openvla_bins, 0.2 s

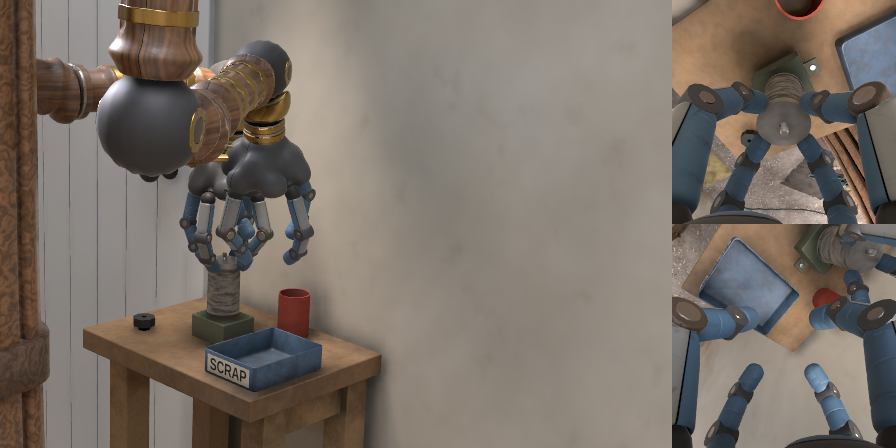R -102 26 1693, 0 84 54, 71 -38 59, 74, tips 0 -47 179, 47 0 179, 0 47 179, -47 0 179. L -184 55 1845, -5 97 24, 91 14 -39, 49, tips 0 34 179, 35 0 179, 0 -35 179, -34 0 179. Camera 1450, 5 -97 -24

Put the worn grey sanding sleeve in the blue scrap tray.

128 128 128 128 128 128 97 128 128 128 128 128 128 128 128 128 128 128 128 128 127 128 128 128 128 44 128 127 127 126 128 127 128 130 127 130 128 127
